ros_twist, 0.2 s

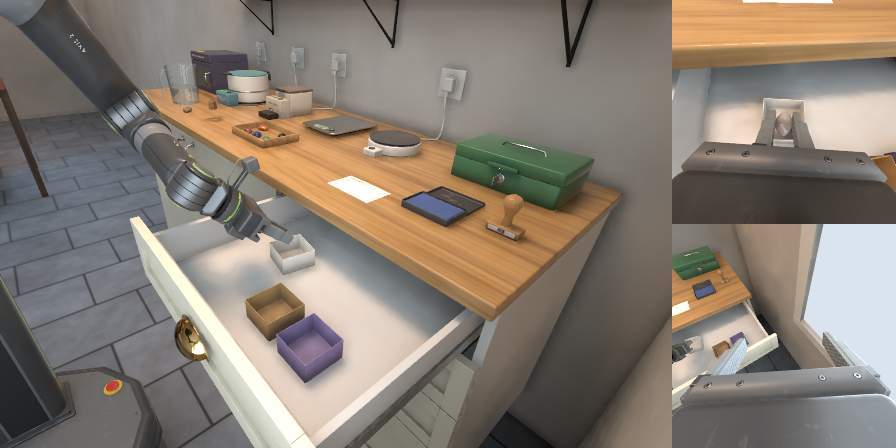R 620 126 448, 43 69 -58, 86 -50 5, 110. L 292 563 75, 16 74 -65, 98 -21 0, 22. Camera 825 226 465, -64 58 -50, 65 75 4

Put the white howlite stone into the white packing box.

right_twist: {linear: {x: 0.000, y: 0.000, z: 0.000}, angular: {x: 0.00, y: 0.00, z: 0.00}}
right_gripper: {position: 0.110}
left_twist: {linear: {x: 0.011, y: 0.054, z: -0.108}, angular: {x: 0.00, y: 0.01, z: 0.05}}
left_gripper: {position: 0.000}
